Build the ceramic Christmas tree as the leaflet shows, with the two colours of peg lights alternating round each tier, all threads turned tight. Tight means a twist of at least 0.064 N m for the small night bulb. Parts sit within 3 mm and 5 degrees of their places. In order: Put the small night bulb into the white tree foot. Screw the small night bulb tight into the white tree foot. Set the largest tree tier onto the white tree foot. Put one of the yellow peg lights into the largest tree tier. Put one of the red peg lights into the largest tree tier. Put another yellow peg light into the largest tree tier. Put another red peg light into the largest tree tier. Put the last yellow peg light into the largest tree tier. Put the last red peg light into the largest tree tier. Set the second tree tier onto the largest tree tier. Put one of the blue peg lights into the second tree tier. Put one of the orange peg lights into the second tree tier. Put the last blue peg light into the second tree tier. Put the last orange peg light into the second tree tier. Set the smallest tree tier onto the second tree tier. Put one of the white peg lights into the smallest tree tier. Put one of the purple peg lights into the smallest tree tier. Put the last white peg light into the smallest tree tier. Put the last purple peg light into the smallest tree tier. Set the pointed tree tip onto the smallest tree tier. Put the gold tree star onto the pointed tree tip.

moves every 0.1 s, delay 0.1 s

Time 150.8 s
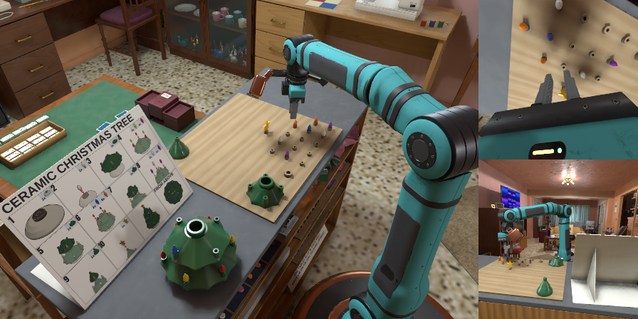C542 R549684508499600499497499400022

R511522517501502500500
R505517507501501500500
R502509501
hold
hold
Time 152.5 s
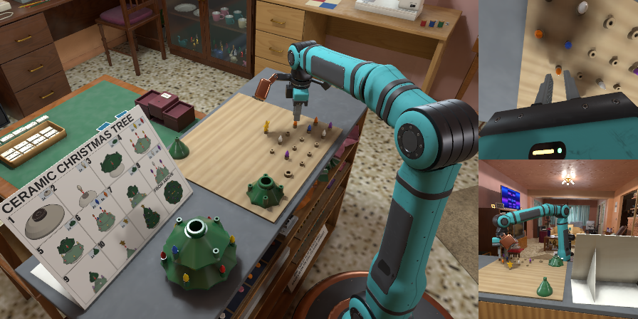C542 R552691512500600500495500400022

R500513499
R500515499
R501514498
R501509498
R501504499
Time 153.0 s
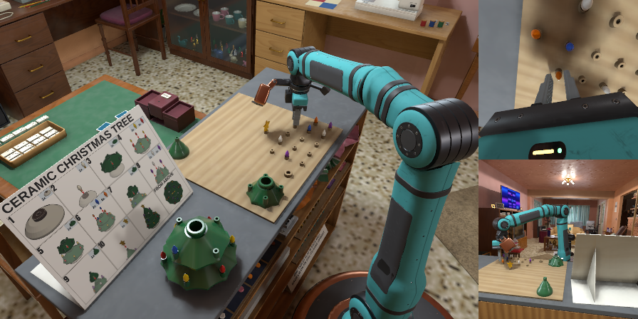C542 R551696512500600500495500400022

hold
hold
R500499499500500500487
hold
hold
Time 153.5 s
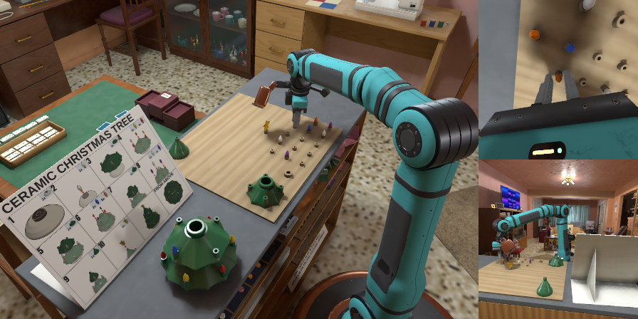C542 R552698512500600500495500400012

R500499499500500500496
hold
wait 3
R501491499
R500482498
R498466493
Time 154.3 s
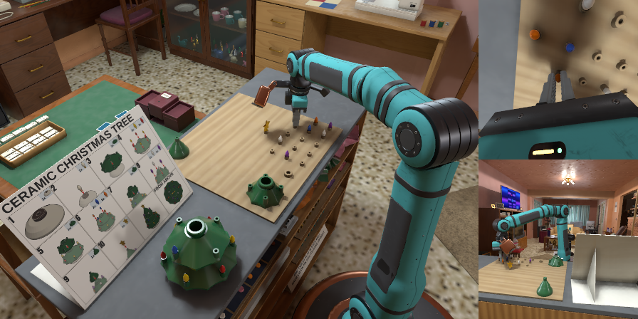C542 R552696512500600500495500400011

R494455484501501500500
R488455468500502500500
R482463454500504500500
R477476443500504500500
R475484438500505500500
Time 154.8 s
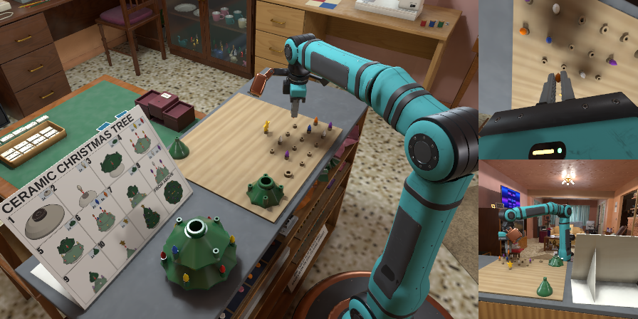C542 R546681501500600500492500400011

R474489436500505500500
R474490436499505501500
R474491436499504501500
R474490435499504501500
R474491435499505500500
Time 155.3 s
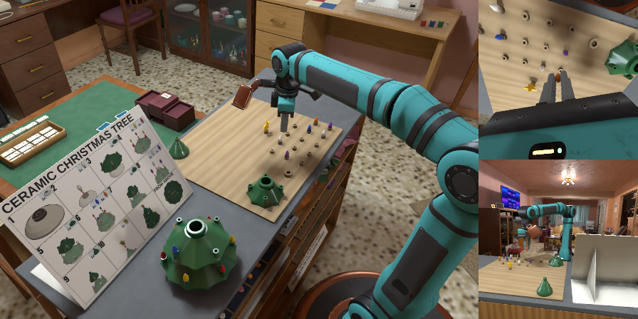C542 R534676474500600501485501401011

R474490435500505501500
R473491436500505501500
R474491435499505501500
R474491435499505501500
R474491436499505501500
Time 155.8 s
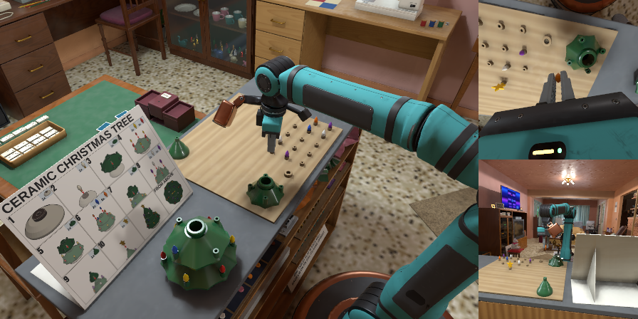C542 R521672444500600501477501403011

R473490436499505501500
R473491436499505500500
R474491436499505500500
R474491436499505500500
R474491436499505501500
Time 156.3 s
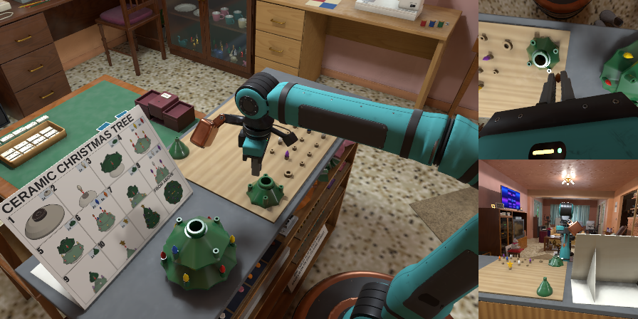C542 R509668417501600501470501405011

R474491435499505501500
R474491435499504501500
R473490436499504501500
R473490436499505501500
R473491436499505500500
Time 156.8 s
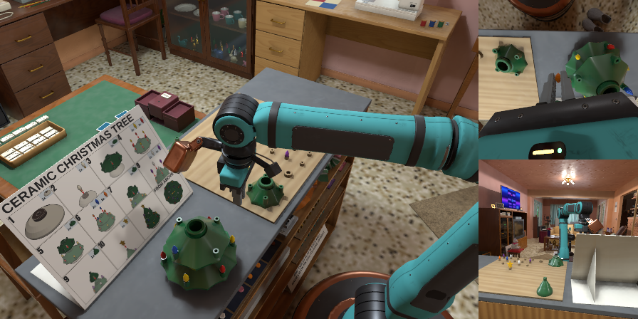C542 R496664389500600501463501407011

R475492439499505500500
R476495444499504500500
R482504455499503500500
R487513468499503500500
R493517482
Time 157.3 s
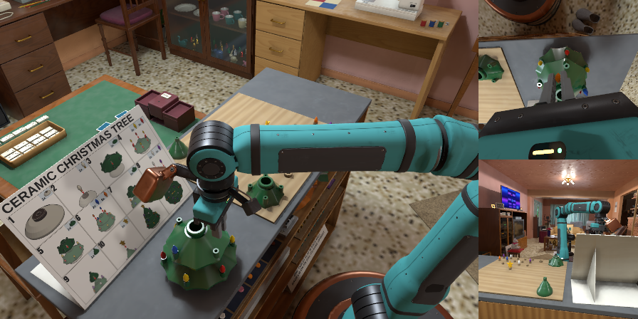C542 R486664367501600501458501409011

R497515492499501501500
R500509498
R501504500
hold
hold
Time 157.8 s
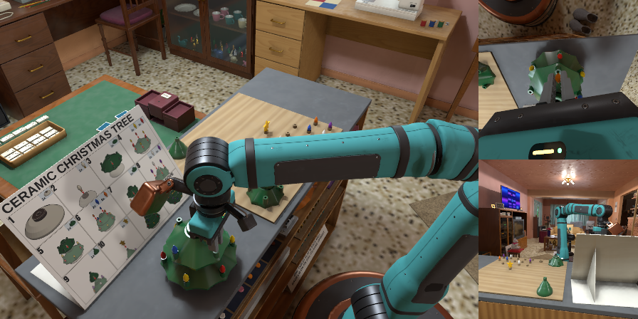C542 R485669366500600500457500410011

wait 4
R501499501
hold
hold
hold
R502502499
R502505499
R502508499
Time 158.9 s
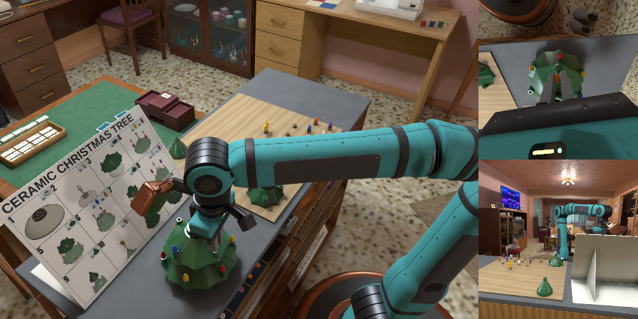C542 R486670366500600500457500410011

R502508499
R502508499
R502506500
R501504500
hold
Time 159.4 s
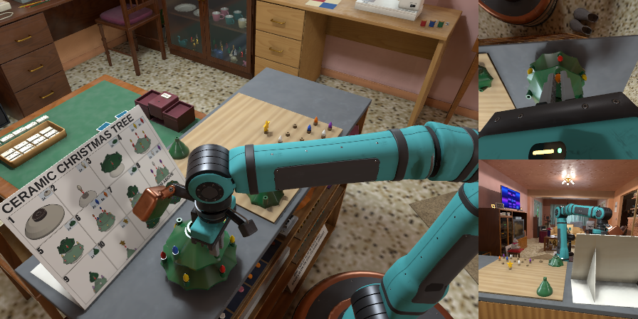C542 R486673366500600500457500410011

hold
R501499500500500500514
R501499500500500500511
R501499500
hold
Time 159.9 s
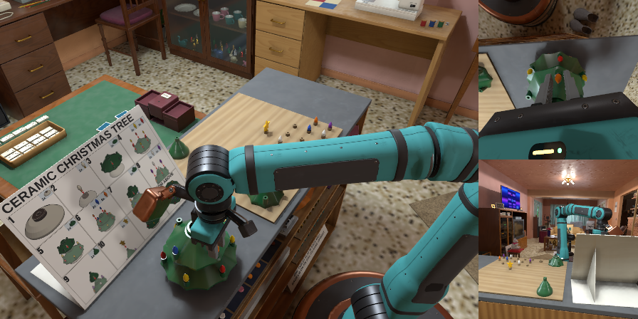C542 R486673366500600500457500410022

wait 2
R501492500
R501483500
R503473504
R506469510500499500500
R514477525500498500500
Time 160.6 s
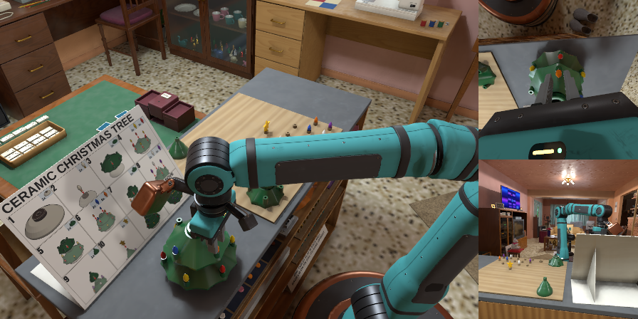C542 R486666367500600500458500409022

R521489539500497500500
R528501551500496500500
R531507556500495500500
R533509559500495500500
R533510560501495500500
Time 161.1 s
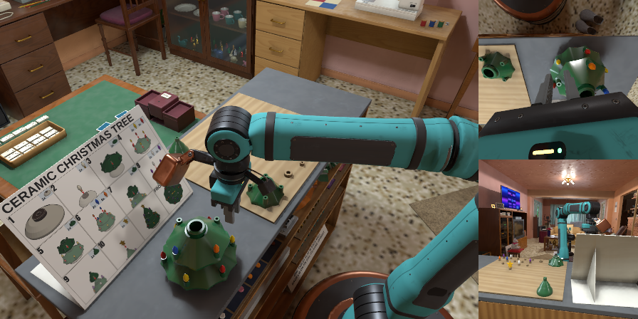C542 R498665387500600499463499407022

R533509561501495500500
R532510561501495499500
R532510561501495499500
R533510560501495500500
R533509560502495500500
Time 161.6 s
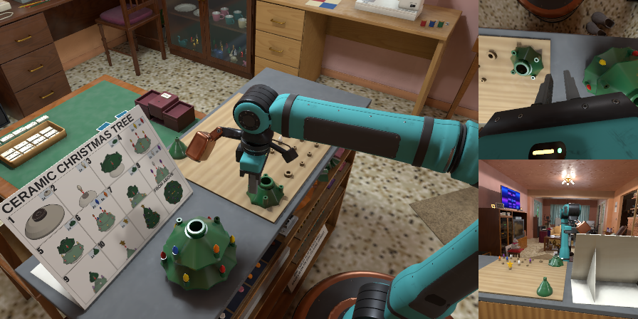C542 R510669410500600499469499405022

R534509560502496500500
R533510561501495499500
R533510561501495499500
R533510561501495499500
R533509561501495499500
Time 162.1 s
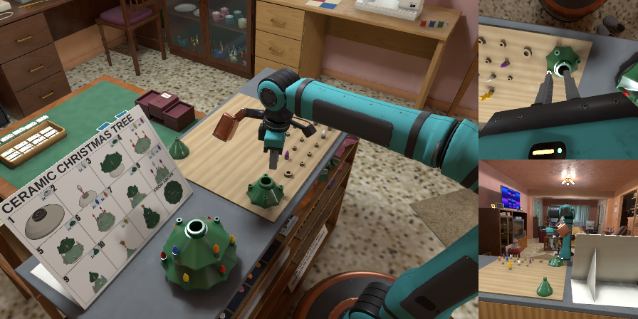C542 R526674439499600499477499403022

R533509561501495499500
R533510561501495499500
R533510561501496500500
R533510561501496500500
R533509561501495499500
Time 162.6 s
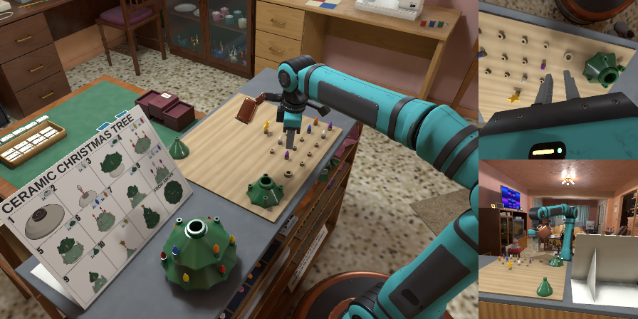C542 R541678465499600499484499401022

R533510561501495499500
R533510560501495499500
R532510560501495499500
R532510559501495499500
R530510556501496499500
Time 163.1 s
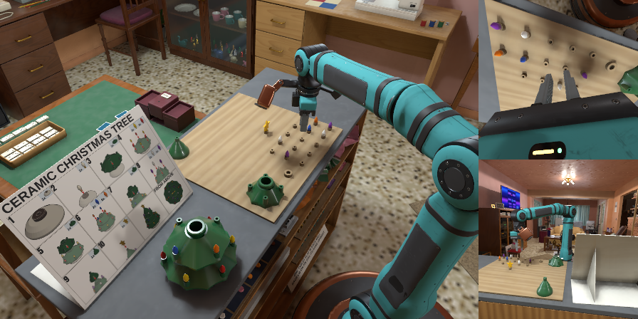C542 R555683491500600499491499400022

R525514545501496500500
R518518533
R510518519
R505515509
R502508502
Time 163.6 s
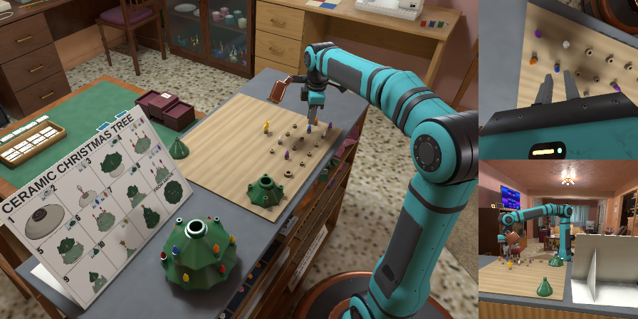C542 R563690505499600499495499400022

R501503499
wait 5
R500499498
hold
hold
hold
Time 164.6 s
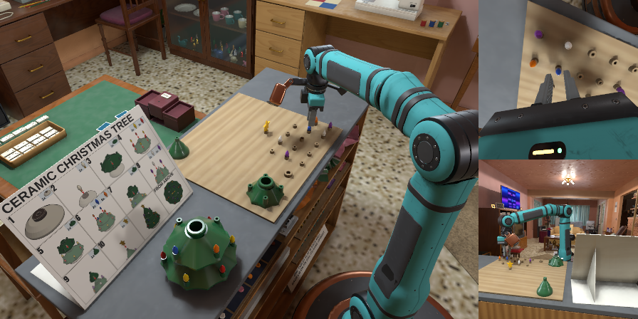C542 R563691504500600500495500400022

R500503498
R500507498
R500512498
R501515499
R501513499
